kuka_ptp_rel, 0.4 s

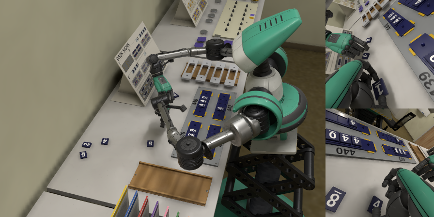R joints 91 32 -81 67 116 -98 -103, 532 -130 810, -1 0 -100, -76 65 1, 30, tips 16 16 107, 16 78 108, 6 44 74, -10 41 66, -21 39 60. L joints 90 50 -83 109 95 -57 -32, 486 59 824, 7 3 -100, -9 100 2, 21, tips 17 -22 107, 17 -70 108, 6 -45 63, -10 -42 56, -22 -42 51. Torso joints 161. Base. Camera 88 1427 2023, 22 -75 -62, -96 -29 0

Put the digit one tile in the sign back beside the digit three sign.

R: PTP_REL {A1 -1.12, A2 -1.73, A3 -0.02, A4 -3.78, A5 -0.98, A6 0.73, A7 -1.40}
R: GRIP(30.3)
L: PTP_REL {A1 -2.49, A2 0.08, A3 2.18, A4 5.06, A5 8.73, A6 -9.71, A7 -23.01}
L: GRIP(5.5)
